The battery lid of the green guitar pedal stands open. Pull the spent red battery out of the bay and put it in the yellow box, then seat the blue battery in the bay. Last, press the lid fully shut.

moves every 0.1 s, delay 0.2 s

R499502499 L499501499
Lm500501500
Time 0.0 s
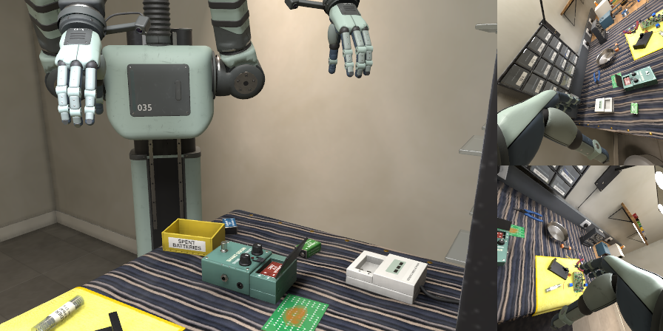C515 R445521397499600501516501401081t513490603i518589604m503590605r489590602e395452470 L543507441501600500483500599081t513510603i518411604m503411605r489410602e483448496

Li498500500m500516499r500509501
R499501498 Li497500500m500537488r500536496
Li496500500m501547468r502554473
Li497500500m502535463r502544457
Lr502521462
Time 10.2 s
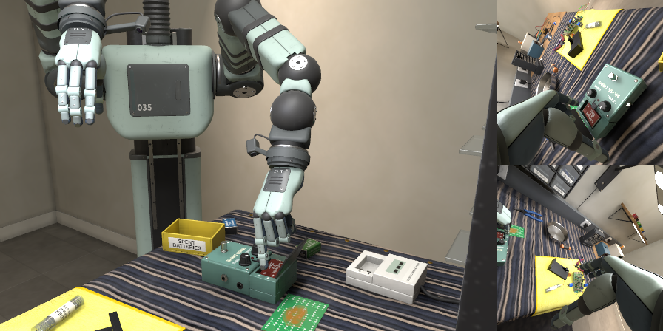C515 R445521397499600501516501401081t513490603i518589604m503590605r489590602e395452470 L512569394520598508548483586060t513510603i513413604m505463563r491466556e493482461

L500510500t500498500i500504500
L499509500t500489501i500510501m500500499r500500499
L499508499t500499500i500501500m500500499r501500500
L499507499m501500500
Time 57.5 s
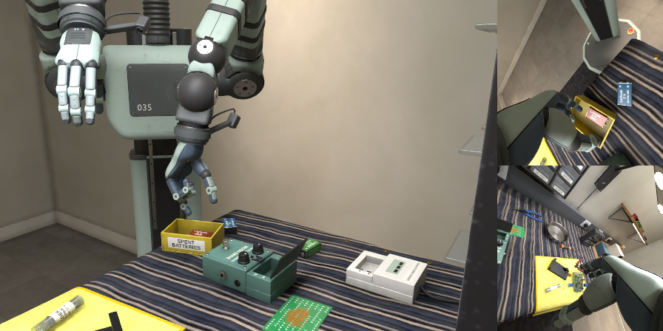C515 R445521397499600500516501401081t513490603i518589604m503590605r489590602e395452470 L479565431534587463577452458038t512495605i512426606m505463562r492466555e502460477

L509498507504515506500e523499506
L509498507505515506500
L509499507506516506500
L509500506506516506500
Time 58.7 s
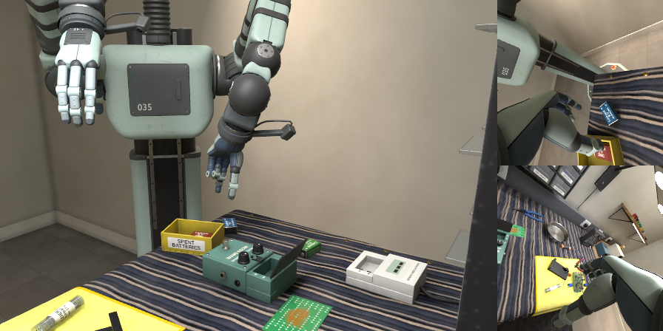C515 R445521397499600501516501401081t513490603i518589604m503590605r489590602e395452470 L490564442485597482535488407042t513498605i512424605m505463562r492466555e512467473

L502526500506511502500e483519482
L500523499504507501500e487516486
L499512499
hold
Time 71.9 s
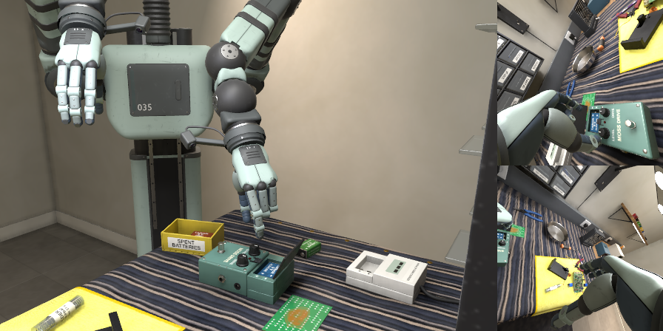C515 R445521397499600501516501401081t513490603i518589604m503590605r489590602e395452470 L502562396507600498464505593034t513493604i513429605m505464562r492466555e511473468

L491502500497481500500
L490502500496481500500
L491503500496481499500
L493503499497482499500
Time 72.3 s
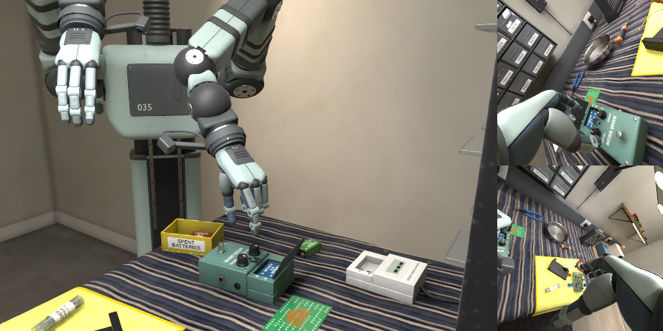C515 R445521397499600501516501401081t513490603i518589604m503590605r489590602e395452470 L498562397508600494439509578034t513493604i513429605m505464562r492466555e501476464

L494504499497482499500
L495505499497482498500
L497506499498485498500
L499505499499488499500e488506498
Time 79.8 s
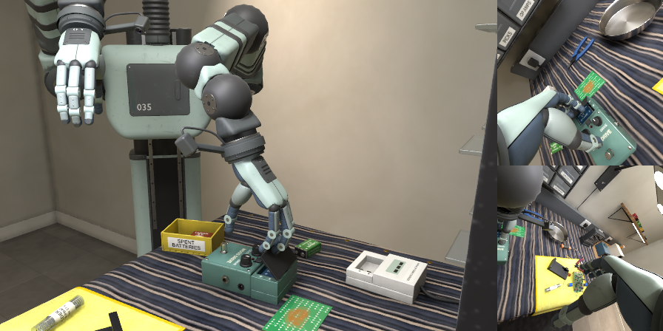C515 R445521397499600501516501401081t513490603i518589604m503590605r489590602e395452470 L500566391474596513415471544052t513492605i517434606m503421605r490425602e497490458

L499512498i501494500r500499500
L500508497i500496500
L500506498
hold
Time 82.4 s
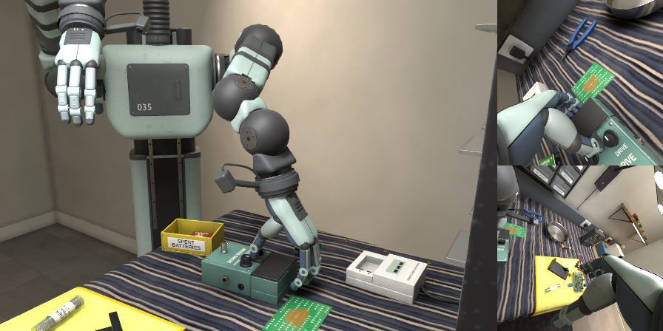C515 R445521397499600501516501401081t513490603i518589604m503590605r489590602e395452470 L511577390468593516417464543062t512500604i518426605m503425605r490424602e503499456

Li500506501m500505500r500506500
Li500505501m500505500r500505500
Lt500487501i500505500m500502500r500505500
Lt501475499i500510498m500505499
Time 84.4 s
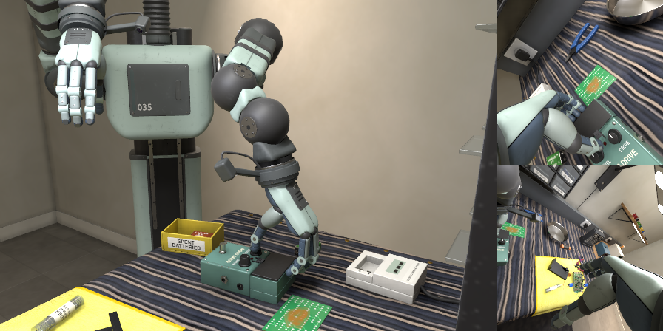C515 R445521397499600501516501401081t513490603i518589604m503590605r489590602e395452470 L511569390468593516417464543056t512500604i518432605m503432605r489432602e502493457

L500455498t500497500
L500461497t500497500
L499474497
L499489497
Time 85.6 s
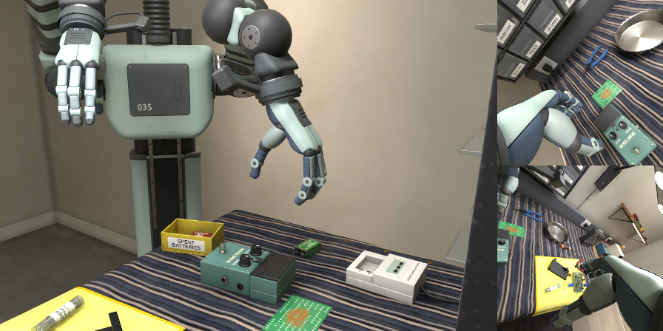C515 R445521397499600501516501401081t513490603i518589604m503590605r489590602e395452470 L511544390468593516417464543062t513498604i518424605m504424605r489423602e497484460

hold
hold
hold
hold
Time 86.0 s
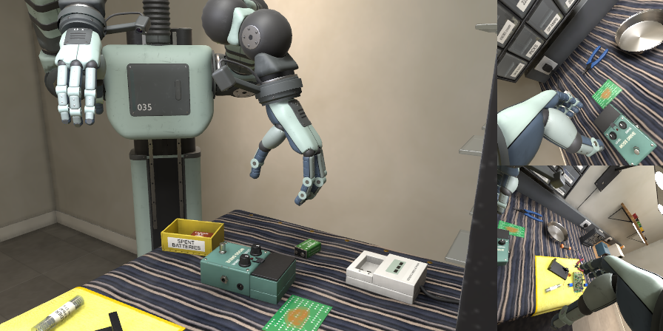C515 R445521397499600501516501401081t513490603i518589604m503590605r489590602e395452470 L511544390468593516417464543062t513498604i518424605m504424605r489423602e497484460

done
